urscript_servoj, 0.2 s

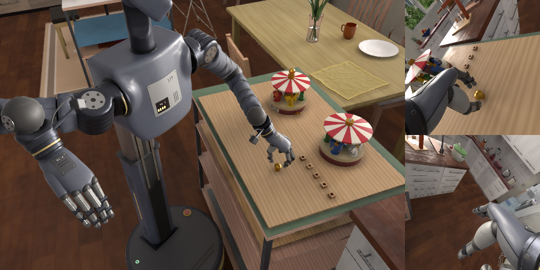R joints 68 124 -36 132 112 -71 20, 304 -408 1329, 0 0 -100, 100 0 0, 96, tips 15 -12 123, 21 106 124, 4 106 125, -13 107 122, -28 104 102. L joints -12 46 -20 126 4 -74 60, 396 293 920, 0 1 -100, -95 -31 0, 40, tips 15 -19 125, 24 -74 126, 7 -74 126, -10 -40 66, -21 -39 60. Torso joints 847. Base. Camera 796 -569 1903, -51 54 -67, 76 65 -5
servoj([1.1788, 2.1608, -0.6272, 2.3112, 1.9483, -1.2350, 0.3453]) # right
rq_move(0) # right
set_thumb([0.015, -0.012, 0.123]) # right
set_index([0.021, 0.106, 0.124]) # right
set_middle([0.004, 0.106, 0.125]) # right
set_ring([-0.013, 0.107, 0.122]) # right
set_little([-0.028, 0.104, 0.102]) # right
servoj([-0.2011, 0.7991, -0.3555, 2.2044, 0.0739, -1.2834, 1.0530]) # left
rq_move(150) # left
set_thumb([0.015, -0.019, 0.125]) # left
set_index([0.024, -0.074, 0.126]) # left
set_middle([0.007, -0.074, 0.126]) # left
set_ring([-0.010, -0.040, 0.066]) # left
set_little([-0.021, -0.039, 0.060]) # left
set_torso([0.847])
set_base([0.000, 0.000, 0.0000])

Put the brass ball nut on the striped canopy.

servoj([-0.2090, 0.7835, -0.3672, 2.1694, 0.0489, -1.2472, 1.0561]) # left
rq_move(175) # left
set_thumb([0.015, -0.024, 0.125]) # left
set_index([0.024, -0.067, 0.126]) # left
set_middle([0.007, -0.068, 0.126]) # left
set_base([0.000, 0.000, -0.0003])
